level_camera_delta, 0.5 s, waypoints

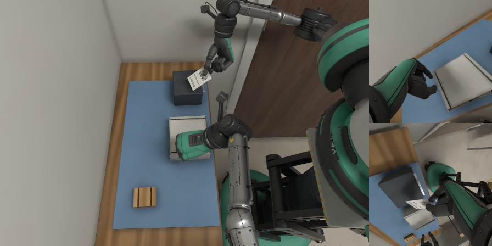R 84 637 574, -54 59 -60, 62 76 20, 0, tips 15 42 124, 16 53 125, 7 45 63, -10 42 57, -22 41 52. L 19 685 307, -1 99 14, 100 0 4, 10, tips 15 -29 124, 15 -65 126, 6 -43 74, -10 -40 66, -22 -39 60. Base. Camera 799, 1 87 50, 100 -1 0

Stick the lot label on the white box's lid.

R480500450500455499501t502507498i501494498m500500499r500501500l500501499 L500501501500500500499t500500500i500500499m500500501r500500501l500500501 B500499500
